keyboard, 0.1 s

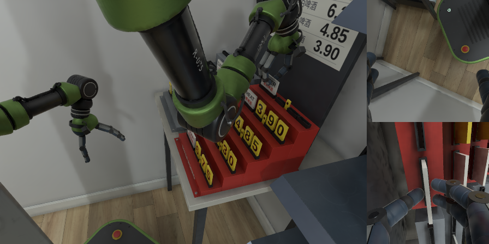R 280 311 612, -8 100 -2, -96 -8 -26, 9, tips 0 -14 145, 12 13 146, -12 13 146. L -290 577 565, 44 89 -13, -82 34 -46, 126, tips 0 75 145, 12 -74 147, -12 -74 147. Base. Camera 549, 1 62 78, 100 -1 0

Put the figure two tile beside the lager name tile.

R> r2 z3 thumb 0 -2 0 index 0 1 0 middle 0 1 0
